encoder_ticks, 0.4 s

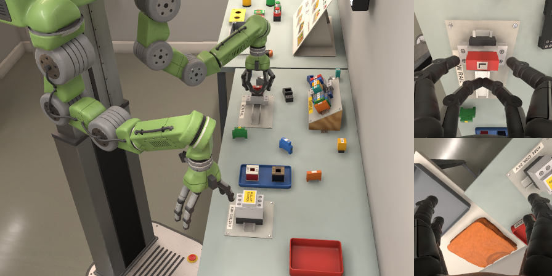R joints 1 -19 87 48 114 155 43, 486 -206 193, 0 0 -100, 35 94 0, 126, tips 18 -74 147, 18 74 147, -18 74 147, -18 -74 147. L joints 65 -14 49 73 68 -150 -158, 257 521 71, 5 -12 -99, 92 40 0, 67, tips 18 42 147, 18 -42 147, -18 -4 146, -18 5 146. Torso joints 799. Base. Camera 1037 -947 1142, -46 64 -62, 84 53 -7
2062,1828,3037,2593,3345,3810,2537,126,18,-74,147,18,74,147,-18,74,147,-18,-74,147,2792,1894,2608,2882,2824,338,254,67,18,42,147,18,-42,147,-18,-4,146,-18,5,146,799,0,0,2048

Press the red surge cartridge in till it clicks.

2062,1828,3037,2593,3345,3810,2537,126,18,-74,147,18,74,147,-18,74,147,-18,-74,147,2794,1876,2680,2854,2862,282,298,67,18,41,147,18,-42,147,-18,36,115,-18,-36,114,799,0,0,2048
